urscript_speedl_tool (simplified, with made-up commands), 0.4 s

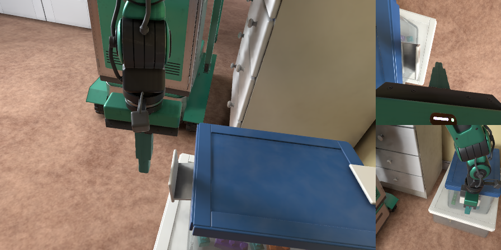R -50 415 352, 0 100 1, -100 0 8, 0. Camera 773, 7 64 77, 99 -11 0

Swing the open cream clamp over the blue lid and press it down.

speedl(in_tool([0.009, -0.001, 0.005, 0.00, 0.00, 0.00]), a=5)
rq_move(255)
